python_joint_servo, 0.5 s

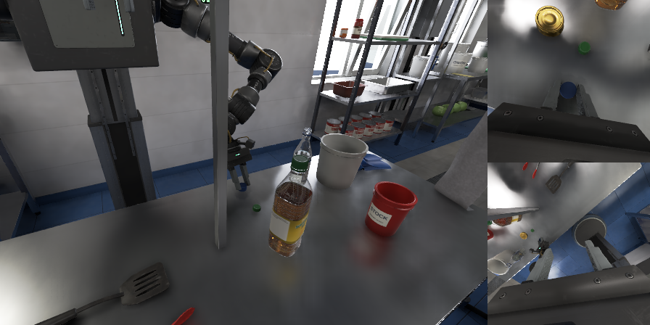R joints 149 -10 -127 89 -38 59 -134, 459 39 542, 0 0 -100, -47 -88 0, 62. L joints 44 54 -86 108 -32 -57 -56, 471 341 33, 49 10 -86, 20 -98 0, 30. Torso joints 846. Camera 1049 5 533, -74 43 -52, 48 88 5
right.servo_j([2.608, -0.177, -2.220, 1.550, -0.657, 1.027, -2.346])
right.gripper.move(0.062)
left.servo_j([0.764, 0.934, -1.499, 1.883, -0.562, -0.989, -0.984])
left.gripper.move(0.030)
torso.move(0.846)

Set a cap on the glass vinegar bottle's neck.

left.servo_j([0.881, 1.102, -1.383, 2.062, -0.942, -0.911, -0.705])
left.gripper.move(0.000)
